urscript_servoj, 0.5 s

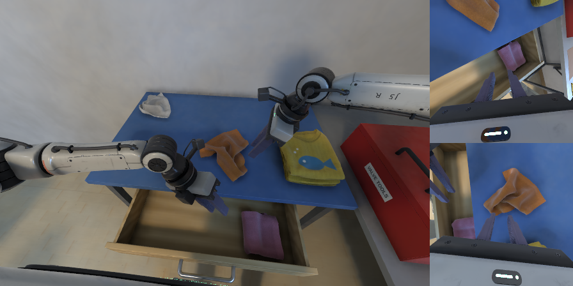R joints 98 36 -108 95 -77 59 -21, 503 -88 897, 8 31 -95, 97 -24 0, 35. L joints 63 41 -85 122 76 -62 61, 322 17 827, -7 -47 -88, -27 -84 47, 37. Torso joints 353. Base. Head 6 49. Camera 148 8 1319, 66 7 -75, 10 -99 0
servoj([1.7168, 0.6209, -1.8801, 1.6615, -1.3508, 1.0297, -0.3644]) # right
rq_move(185) # right
servoj([1.0985, 0.7200, -1.4908, 2.1277, 1.3211, -1.0903, 1.0650]) # left
rq_move(181) # left
set_torso([0.353])
set_base([0.000, 0.000, 0.0000])
set_head([0.1006, 0.8496])

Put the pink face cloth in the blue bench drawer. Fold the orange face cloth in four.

servoj([1.7207, 0.6518, -1.9104, 1.7499, -1.4316, 0.9604, -0.1830]) # right
servoj([1.2644, 0.7147, -1.4713, 2.0623, 1.4477, -1.3013, 0.7568]) # left
set_head([0.0986, 0.8500])
